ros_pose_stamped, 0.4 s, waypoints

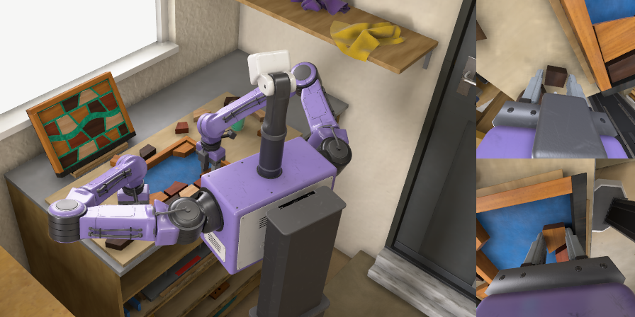R 444 -66 46, 0 0 -100, -97 -25 0, 38. L 391 245 42, 0 0 -100, -47 -88 0, 49. Base. Camera -858 768 1457, 61 -45 -65, -55 -83 5
right_pose: {position: {x: 0.4442, y: -0.0665, z: 0.0464}, orientation: {x: -0.792, y: 0.611, z: -0.001, w: 0.000}}
right_gripper: {position: 0.0384}
left_pose: {position: {x: 0.3914, y: 0.2452, z: 0.0417}, orientation: {x: -0.970, y: 0.244, z: 0.001, w: 0.000}}
left_gripper: {position: 0.0493}
base: {forward: 0.0000, left: 0.0000, turn_left: 0.000}

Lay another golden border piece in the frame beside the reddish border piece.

right_pose: {position: {x: 0.4440, y: -0.0669, z: 0.0450}, orientation: {x: -0.792, y: 0.611, z: 0.000, w: 0.001}}
right_gripper: {position: 0.0534}
left_pose: {position: {x: 0.3916, y: 0.2453, z: 0.0411}, orientation: {x: -0.970, y: 0.243, z: 0.000, w: 0.000}}
left_gripper: {position: 0.0476}
